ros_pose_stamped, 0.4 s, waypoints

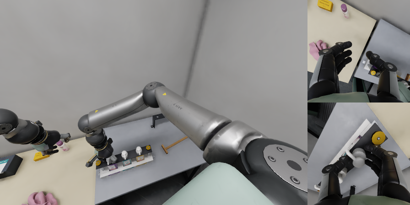R 494 28 990, -1 0 -100, 83 55 -1, 32, tips 0 -25 145, 23 22 147, 0 24 147, -23 22 147. L 628 208 1118, 37 -2 -93, 11 -99 7, 35, tips 0 28 144, 23 -25 147, 0 -25 146, -23 -25 146. Base. Camera 129 -42 1661, 64 -39 -66, -52 -86 0
right_pose: {position: {x: 0.4937, y: 0.0278, z: 0.9897}, orientation: {x: -0.474, y: -0.881, z: 0.003, w: 0.006}}
right_gripper: {position: 0.0320}
right_thumb: {thumb_x: 0.0000, thumb_y: -0.0253, thumb_z: 0.1453}
right_index: {index_x: 0.0230, index_y: 0.0225, index_z: 0.1466}
right_middle: {middle_x: 0.0000, middle_y: 0.0244, middle_z: 0.1465}
right_ring: {ring_x: -0.0230, ring_y: 0.0220, ring_z: 0.1466}
left_pose: {position: {x: 0.6281, y: 0.2084, z: 1.1183}, orientation: {x: 0.981, y: 0.061, z: 0.185, w: 0.023}}
left_gripper: {position: 0.0351}
left_thumb: {thumb_x: 0.0000, thumb_y: 0.0276, thumb_z: 0.1445}
left_index: {index_x: 0.0230, index_y: -0.0253, index_z: 0.1466}
left_middle: {middle_x: 0.0000, middle_y: -0.0252, middle_z: 0.1462}
left_ring: {ring_x: -0.0230, ring_y: -0.0251, ring_z: 0.1465}
base: {forward: 0.0000, left: 0.0000, turn_left: 0.000}

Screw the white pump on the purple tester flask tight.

right_pose: {position: {x: 0.4943, y: 0.0284, z: 0.9897}, orientation: {x: -0.417, y: -0.909, z: 0.004, w: 0.006}}
right_gripper: {position: 0.0151}
right_thumb: {thumb_x: 0.0000, thumb_y: -0.0204, thumb_z: 0.1431}
right_index: {index_x: 0.0230, index_y: 0.0210, index_z: 0.1458}
right_middle: {middle_x: 0.0000, middle_y: 0.0224, middle_z: 0.1455}
right_ring: {ring_x: -0.0230, ring_y: 0.0195, ring_z: 0.1458}
left_pose: {position: {x: 0.6282, y: 0.2087, z: 1.1183}, orientation: {x: 0.981, y: 0.061, z: 0.185, w: 0.023}}
left_gripper: {position: 0.0352}
left_thumb: {thumb_x: 0.0000, thumb_y: 0.0273, thumb_z: 0.1444}
left_index: {index_x: 0.0230, index_y: -0.0254, index_z: 0.1465}
left_middle: {middle_x: 0.0000, middle_y: -0.0252, middle_z: 0.1463}
left_ring: {ring_x: -0.0230, ring_y: -0.0252, ring_z: 0.1464}
base: {forward: 0.0001, left: 0.0001, turn_left: 0.000}
